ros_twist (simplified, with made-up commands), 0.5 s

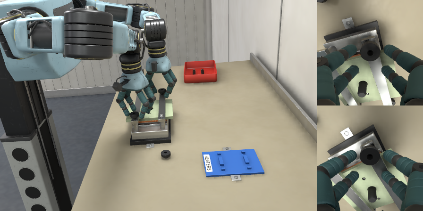R 319 -113 100, 0 0 -100, -89 46 0, 38, tips 19 -27 131, 19 27 131, -19 26 131, -19 -26 131. L 388 31 99, -1 -1 -100, 96 -27 -1, 38, tips 19 27 131, 19 -27 131, -19 -26 131, -19 27 131. Base. Camera 459 -1001 530, -7 90 -42, 99 4 -9

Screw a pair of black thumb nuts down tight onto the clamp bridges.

right_twist: {linear: {x: -0.037, y: -0.014, z: 0.002}, angular: {x: 0.00, y: 0.00, z: 2.23}}
right_gripper: {position: 0.032}
right_thumb: {thumb_x: 0.000, thumb_y: 0.010, thumb_z: 0.000}
right_index: {index_x: 0.000, index_y: -0.009, index_z: 0.000}
right_middle: {middle_x: 0.000, middle_y: -0.008, middle_z: 0.000}
right_ring: {ring_x: 0.000, ring_y: 0.008, ring_z: 0.000}
left_twist: {linear: {x: 0.034, y: 0.019, z: 0.001}, angular: {x: 0.01, y: 0.01, z: 2.22}}
left_gripper: {position: 0.032}
left_thumb: {thumb_x: 0.000, thumb_y: -0.010, thumb_z: 0.000}
left_index: {index_x: 0.000, index_y: 0.011, index_z: 0.000}
left_middle: {middle_x: 0.000, middle_y: 0.011, middle_z: 0.000}
left_ring: {ring_x: 0.000, ring_y: -0.010, ring_z: 0.000}
cmd_vel: {linear: {x: 0.000, y: 0.000}, angular: {z: 0.000}}
